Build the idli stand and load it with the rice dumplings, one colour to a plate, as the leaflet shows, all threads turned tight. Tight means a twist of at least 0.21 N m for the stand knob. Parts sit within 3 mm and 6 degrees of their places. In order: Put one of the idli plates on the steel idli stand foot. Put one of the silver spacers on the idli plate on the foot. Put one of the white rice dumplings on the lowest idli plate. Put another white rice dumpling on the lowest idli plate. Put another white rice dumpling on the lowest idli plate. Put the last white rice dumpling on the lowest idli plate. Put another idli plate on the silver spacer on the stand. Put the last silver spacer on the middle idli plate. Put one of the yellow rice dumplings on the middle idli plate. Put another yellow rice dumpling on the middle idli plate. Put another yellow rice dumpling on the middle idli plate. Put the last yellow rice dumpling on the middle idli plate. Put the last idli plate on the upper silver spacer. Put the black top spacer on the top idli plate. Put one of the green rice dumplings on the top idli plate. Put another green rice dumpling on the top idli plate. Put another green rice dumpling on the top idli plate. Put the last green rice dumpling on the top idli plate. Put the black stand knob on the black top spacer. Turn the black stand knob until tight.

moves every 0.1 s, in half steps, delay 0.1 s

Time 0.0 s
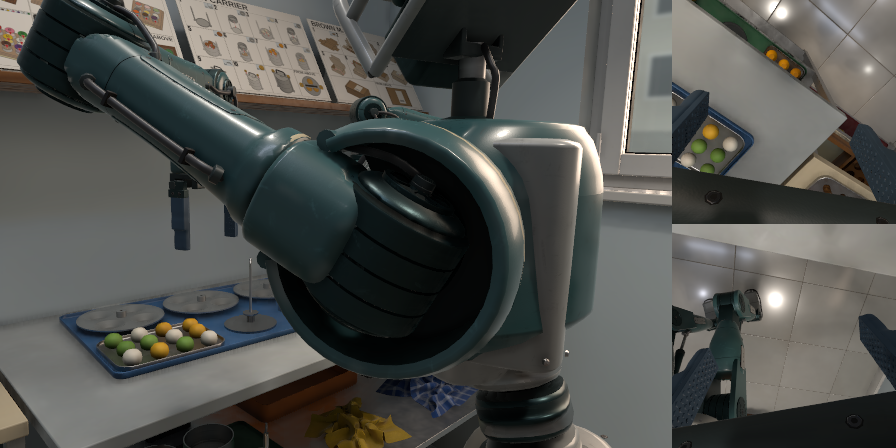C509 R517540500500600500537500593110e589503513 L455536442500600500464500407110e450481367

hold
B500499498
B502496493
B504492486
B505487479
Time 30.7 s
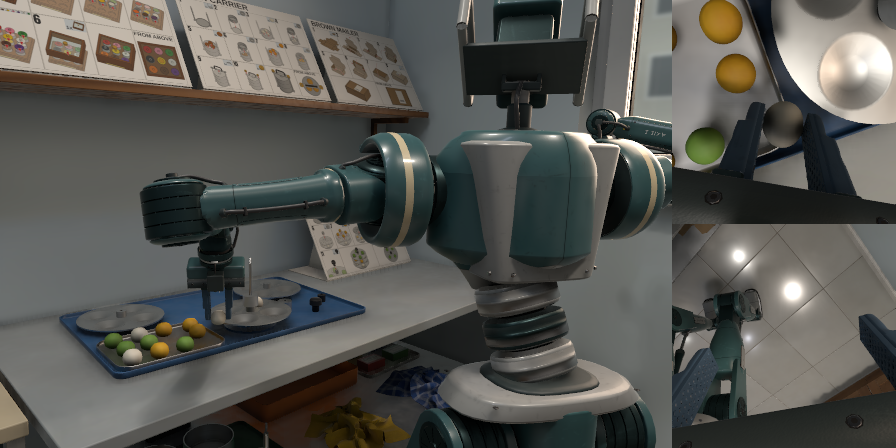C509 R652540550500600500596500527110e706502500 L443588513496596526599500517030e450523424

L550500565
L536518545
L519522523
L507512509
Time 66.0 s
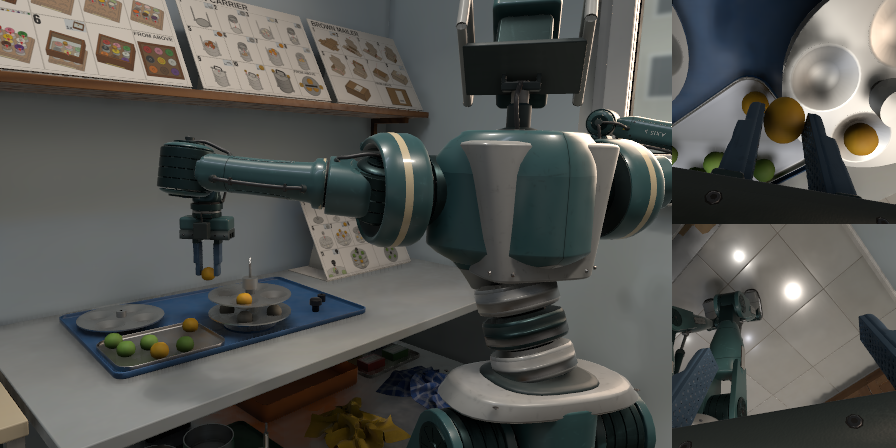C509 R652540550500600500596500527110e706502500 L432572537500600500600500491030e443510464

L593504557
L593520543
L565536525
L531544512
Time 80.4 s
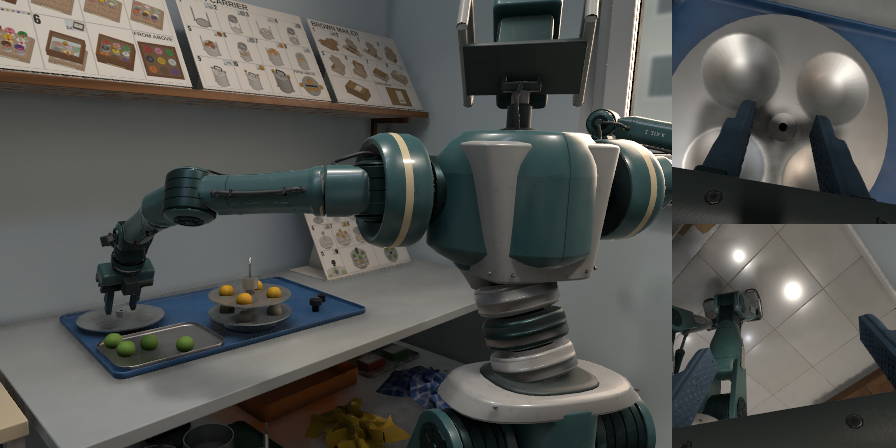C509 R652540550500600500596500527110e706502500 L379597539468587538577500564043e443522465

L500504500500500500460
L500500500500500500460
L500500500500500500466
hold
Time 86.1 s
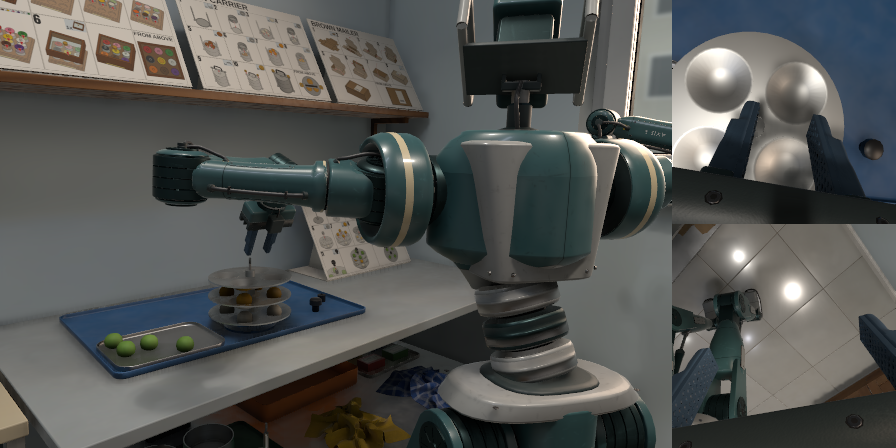C509 R652540550500600500596500527110e706502500 L457561545470587539579500562038e443511458

L577554589500506500500
L577556591500506500500
L577556591500506500500
L577558591502506498500e554512610
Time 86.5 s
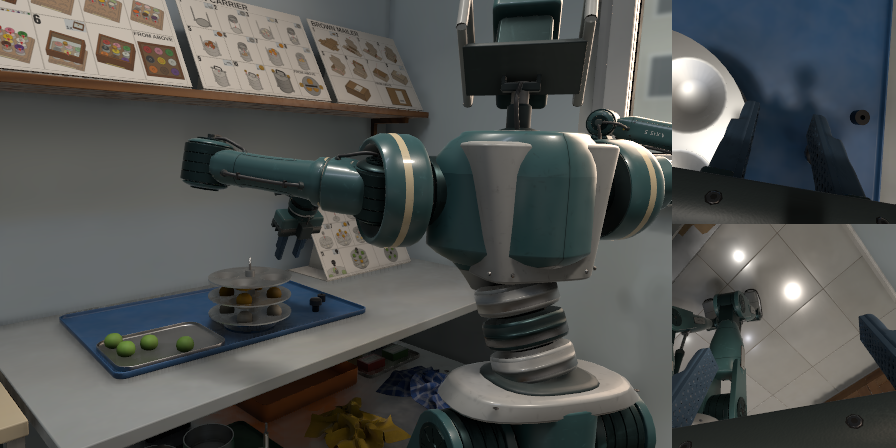C509 R652540550500600500596500527110e706502500 L472567564471587540581500559038e448509484

L573564587502506498500e559520601
L564572577500506500500
L544574550
L521570525502504500500
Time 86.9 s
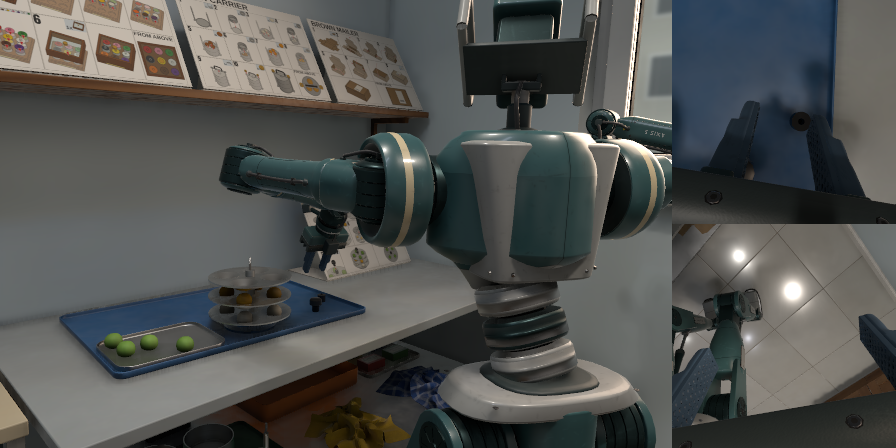C509 R652540550500600500596500527110e706502500 L489582585472587541584501555038e460513506

L507544509
hold
hold
hold
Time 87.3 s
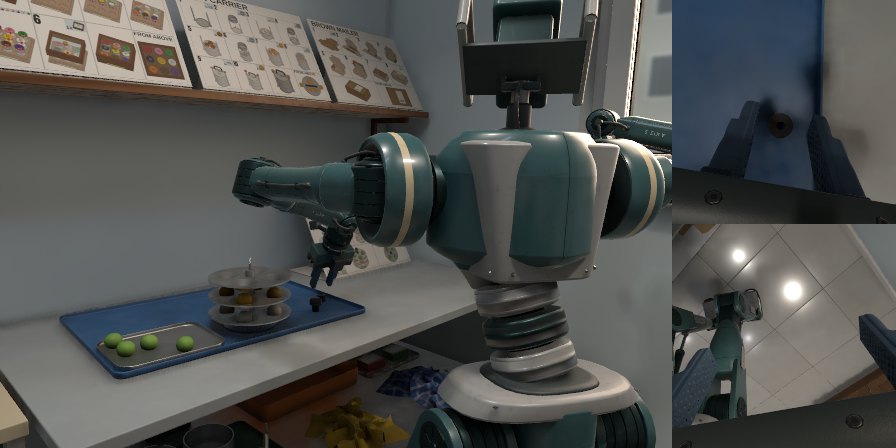C509 R652540550500600500596500527110e706502500 L492592588473587542585500553038e464519510

L500524500
L500546502
L500540502
L500516502500500498462
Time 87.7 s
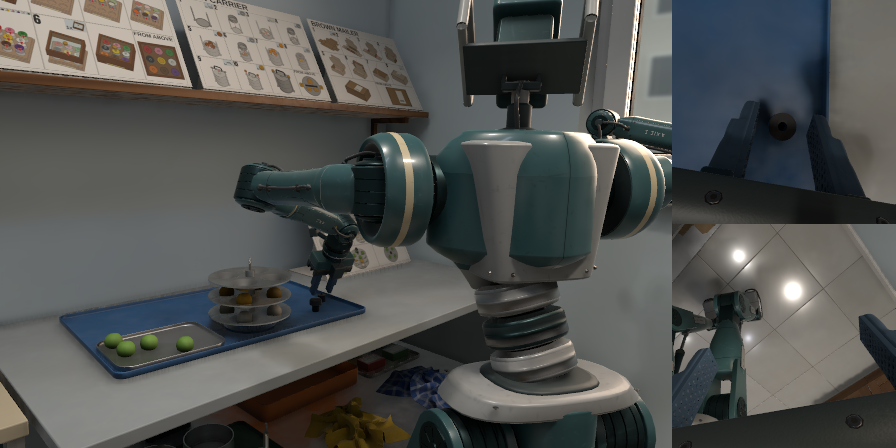C509 R652540550500600500596500527110e706502500 L492596589473587542585501553038e464521510

L500504498
hold
hold
hold
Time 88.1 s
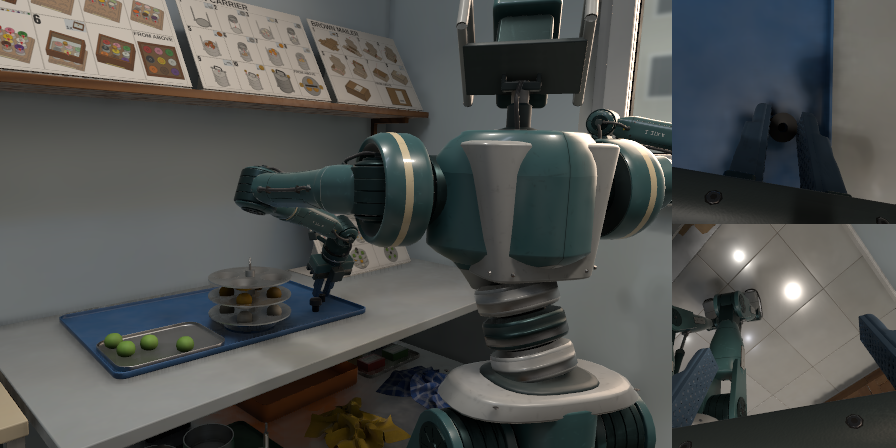C509 R652540550500600500596500527110e706502500 L492599589474587542585500553021e464523510

hold
L500494500
L498468498
L495436493
L479414475500498502500e474450468
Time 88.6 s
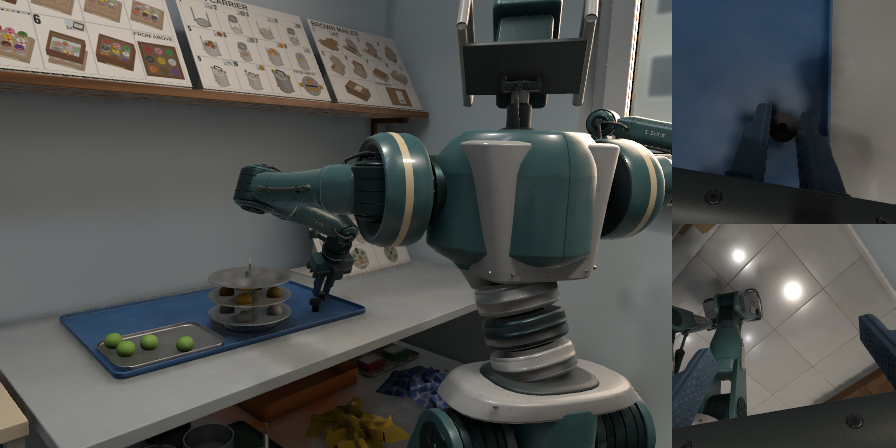C509 R652540550500600500596500527110e706502500 L492596588474587542585500553021e464521510

L460410454500496502500e459446448
L442422434500494500500
L432438420498494500500
L427442413498492500500
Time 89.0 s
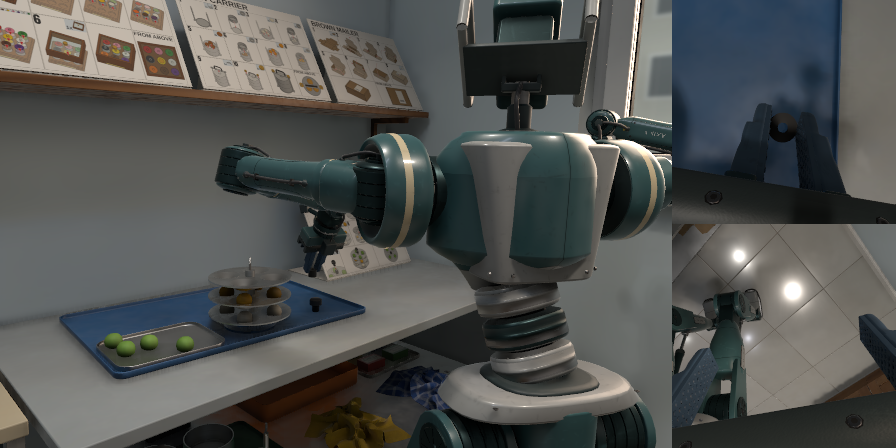C509 R652540550500600500596500527110e706503501 L486580582472586542584500555021e455512499

L427446411500492500500
L427448413500492500500
L427448413498494500500
L427448413498494500500
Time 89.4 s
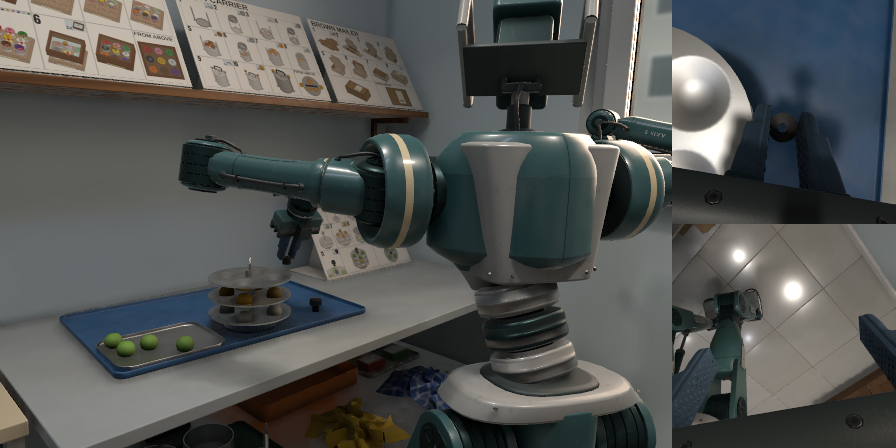C509 R652540550500600500596500527110e706503501 L472568563471586541581499559021e445509476

L430452418500492502500
L442472434
L460494452498496500500
L477504473498496500500
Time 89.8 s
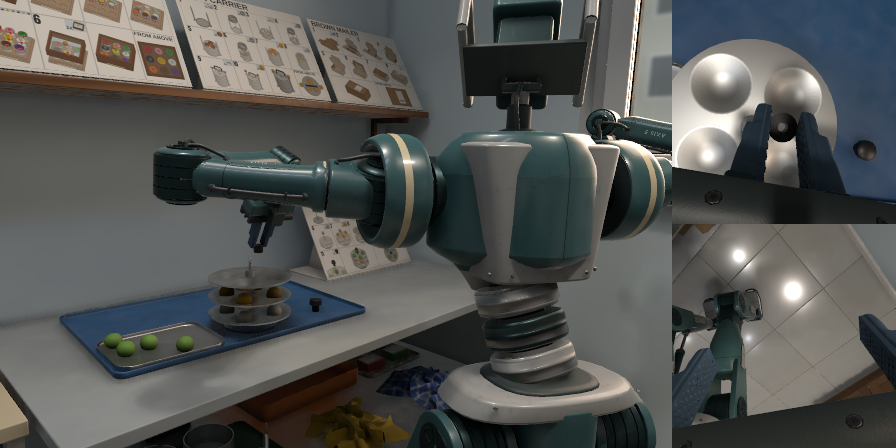C509 R652540550500600500596500527110e706503501 L456557544469586539578500563021e443512454

L489502488
hold
hold
hold
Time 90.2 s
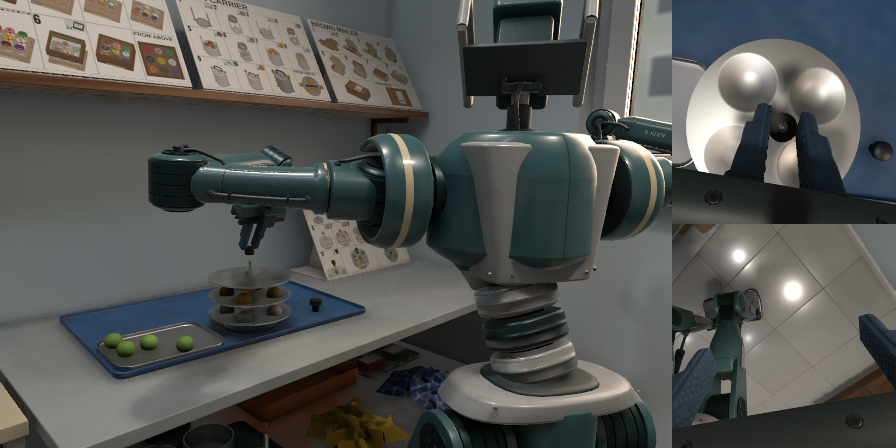C509 R652540550500600500596500527110e706503501 L453557540468587538577500564021e443514449

L500502502496500497500
L499506504493500493500
L499512504493500495500
L500518500
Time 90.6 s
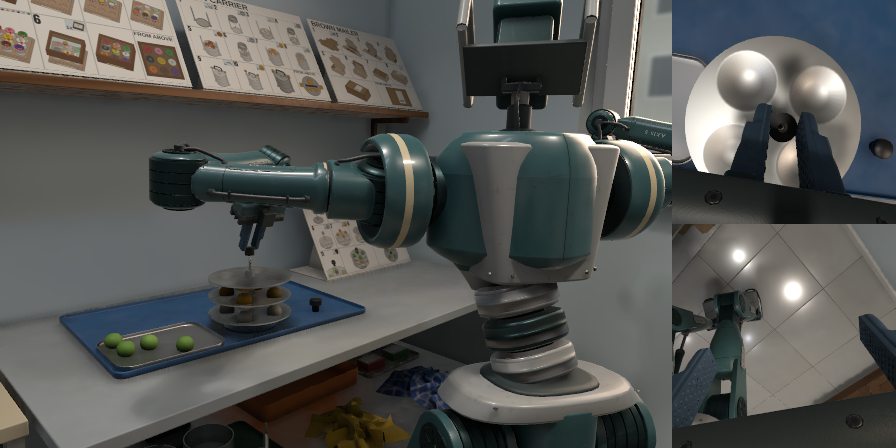C509 R652540550500600500596500527110e706503501 L453558541471589535577500564021e443513451

L500520500500500500500
L498518502
L498520500
L498520500e502494498
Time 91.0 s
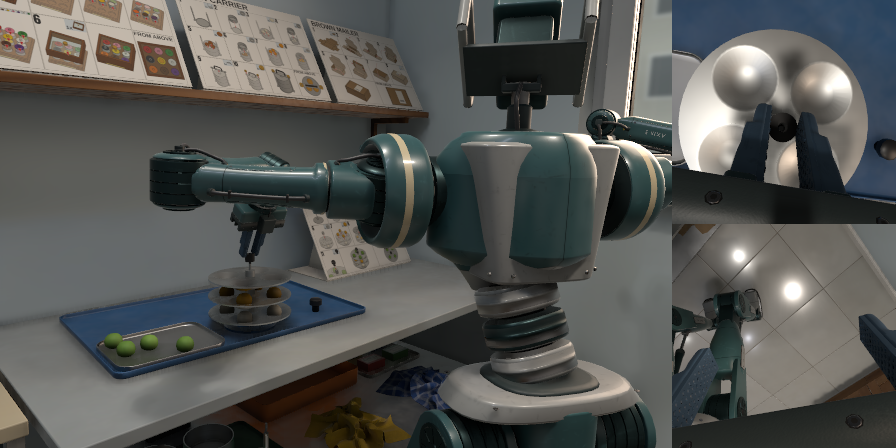C509 R652540550500600500596500527110e706503501 L453562541471589535577500564021e443514451

L498514502e500494500
hold
L498502502
hold
L498502502
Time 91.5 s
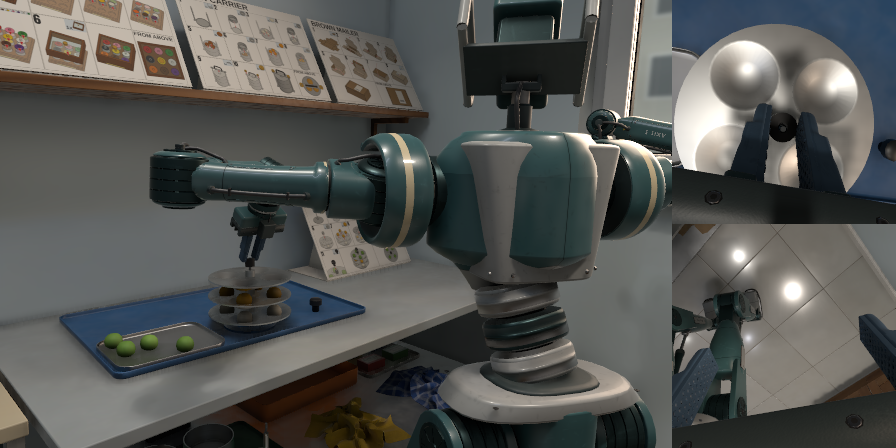C509 R652540550500600500596500527110e706502500 L453564540471589535577500564021e443513451

L500508500506500503500
L500516498509500507513
hold
L502504500
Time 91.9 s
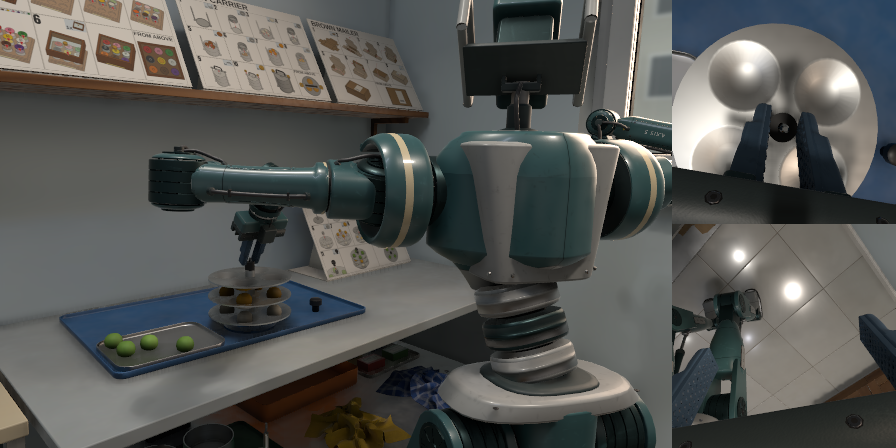C509 R652540550500600500596500527110e706502500 L453567540468587538577500564026e443514450

hold
L502494498
L504470484
L503448464496502497511
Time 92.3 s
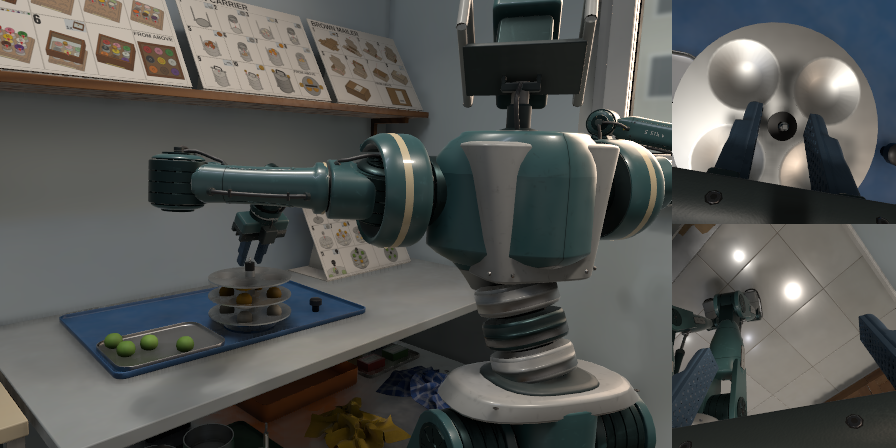C509 R652540550500600500596500527110e706502500 L453565540468587538577500564034e443514450

L479466433487504490500
L450500406478506483500
L431532396474506480500
L429548400474508480500
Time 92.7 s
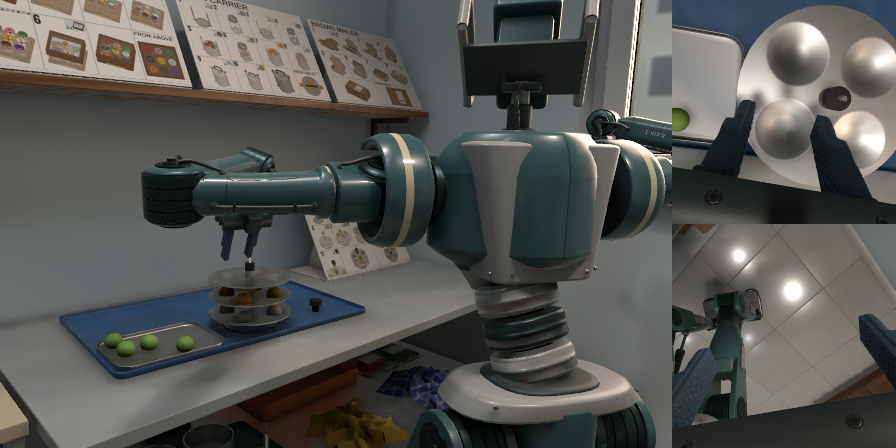C509 R652540550500600500596500527110e706502500 L447561524477593530579500561045e445518437

L429554402474508482500
L430560406474508482500
L442580420474508482500e511508479
L460596440476508485500e500502502
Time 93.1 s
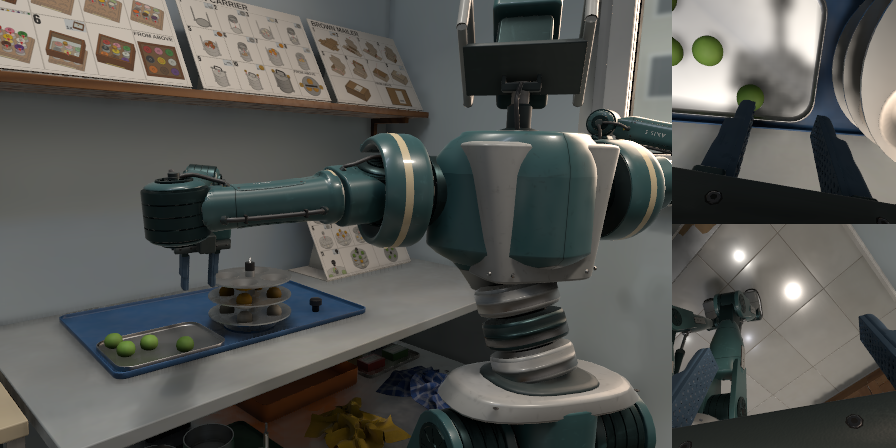C509 R652540550500600500596500527110e706502500 L432574503492599512582499557045e450522423

L480592467481506489500e492494517
L494578487487504494500e489492525
L500544498
L500514500
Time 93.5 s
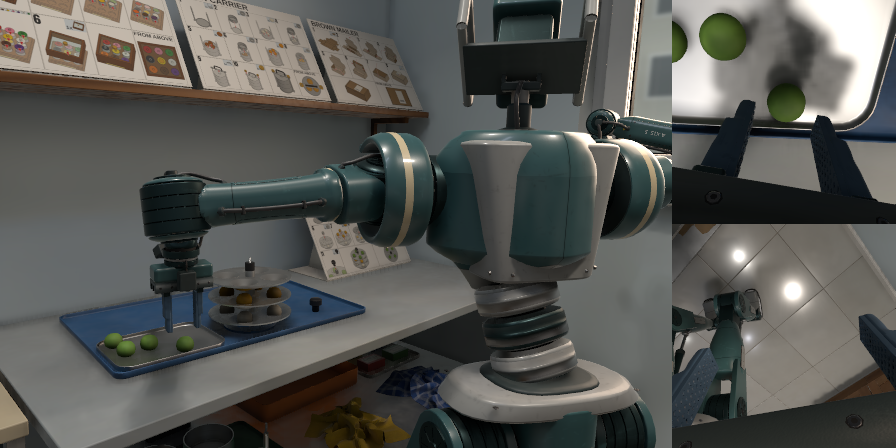C509 R652540550500600500596500527110e706502500 L428592497500600500585500553045e449522426

hold
hold
L502524502
L504544503
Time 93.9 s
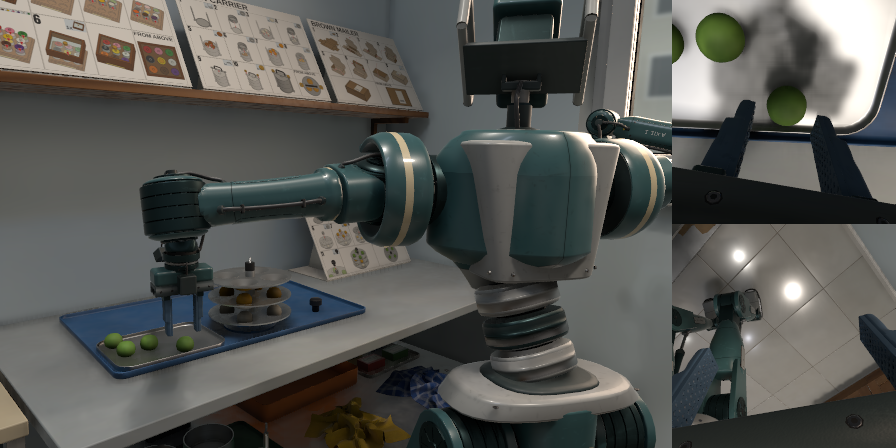C509 R652540550500600500596500527110e706502500 L428593497500600500585500553045e449522426

L502536500
L502516500500500500500
hold
L500500500
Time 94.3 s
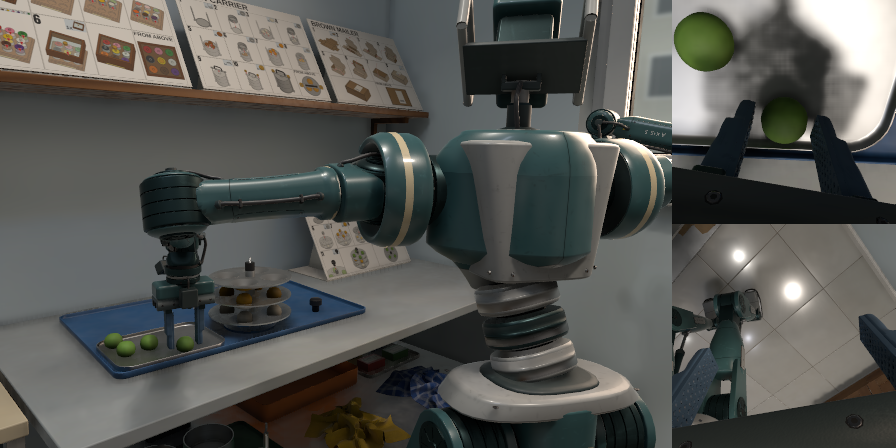C509 R652540550500600500596500527110e706502500 L429599497500600500585500553045e448521428

L500500500500500500485
hold
L500500500
hold
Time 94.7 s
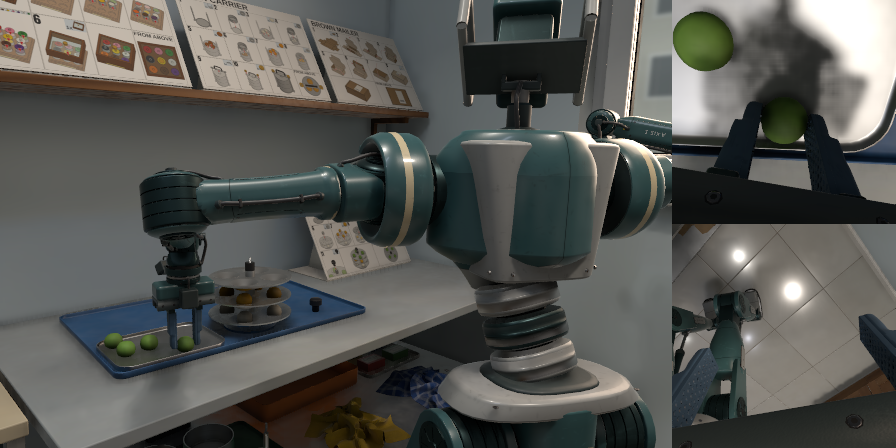C509 R652540550500600500596500527110e706502500 L429599497500600500585500553034e448521428

L500494500
L500470500
L502442502
L509416511500502500500
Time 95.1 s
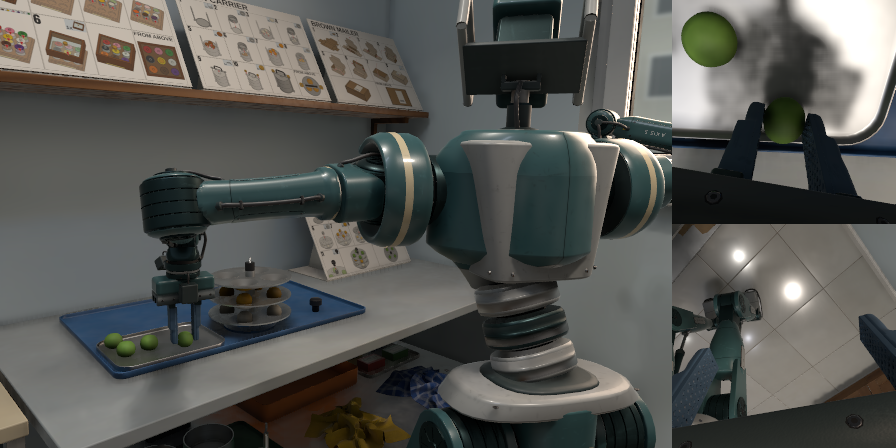C509 R652540550500600500596500527110e706502500 L429595497500600500585500553031e449521428

L521404525500506500500
L538412546500510500500
L552426562498514500500
L561436571498518500500
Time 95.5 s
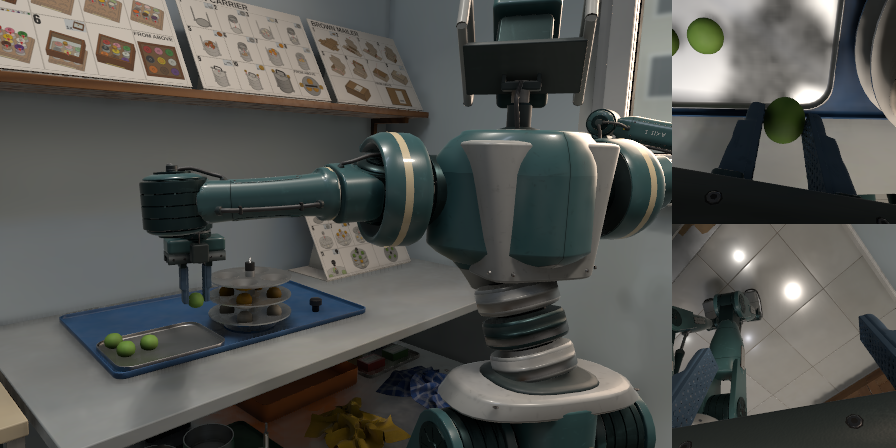C509 R652540550500600500596500527110e706502500 L435576504500600500587500549030e448520429

L565444575500518500500
L566456578500518498500
L563472573500518498500
L544506550500516500500
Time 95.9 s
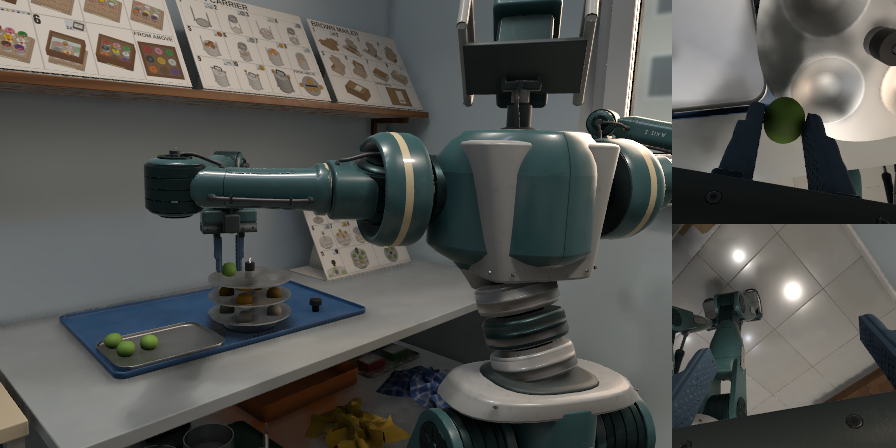C509 R652540550500600500596500527110e706502500 L448565520500600500593500536030e444515443

L523532523500510500500
L507530507500506500500
L502516502
hold
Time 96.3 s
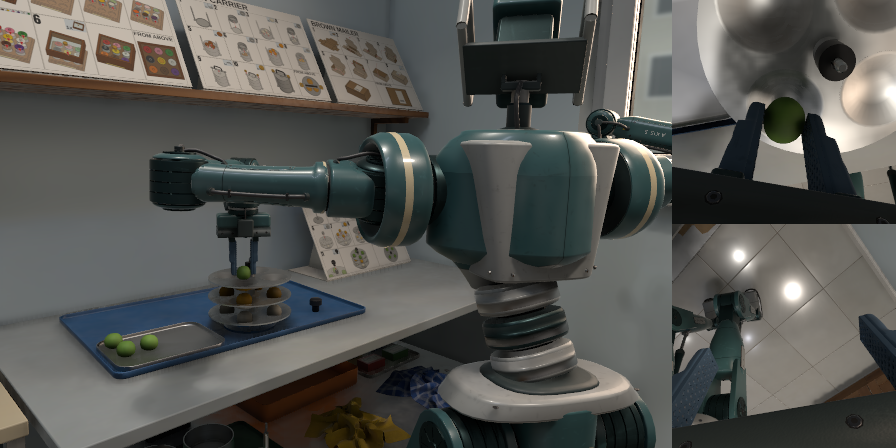C509 R652540550500600500596500527110e706502500 L453570525500600500595501530030e443514451

hold
hold
L500512500
L500522498
L500520498
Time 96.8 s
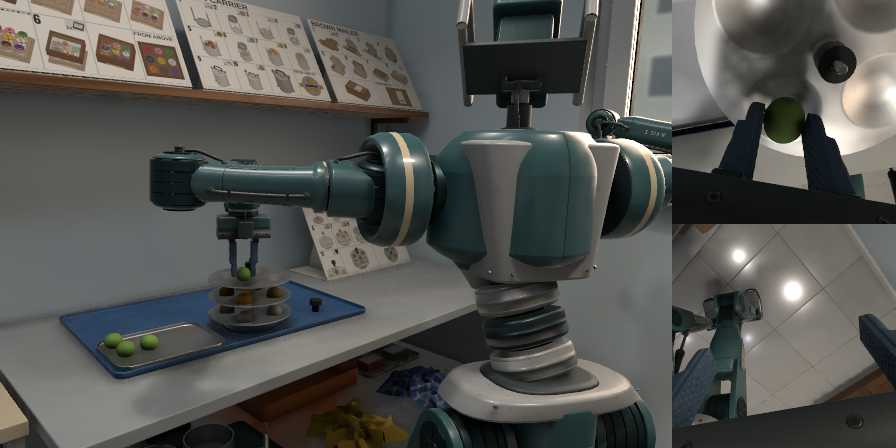C509 R652540550500600500596500527110e706502500 L453571525500600500595500530030e443514451

L500510498500500500510
hold
hold
hold
